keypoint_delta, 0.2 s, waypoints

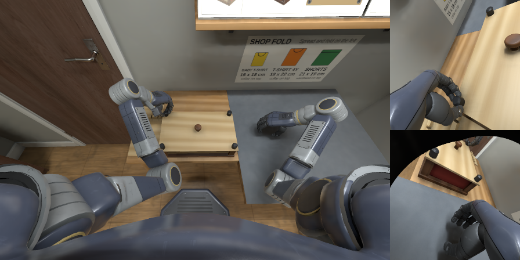R 336 576 317, 0 100 0, -92 0 38, 42, tips 15 18 124, 21 75 126, 4 76 126, -13 76 122, -27 78 110. L -137 525 395, -4 100 1, -65 -2 -76, 13, tips 15 -32 124, 24 -61 125, 6 -59 125, -10 -43 56, -22 -41 51. Base. Head 0 60. Camera 624, 0 87 50, 100 0 0

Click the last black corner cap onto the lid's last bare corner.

R500500501495500501504500498t500500500m500500500r500500500l500500500 L500506500508501510491500490t501482494i499507498m500508497r500500500l501500501 B500500500
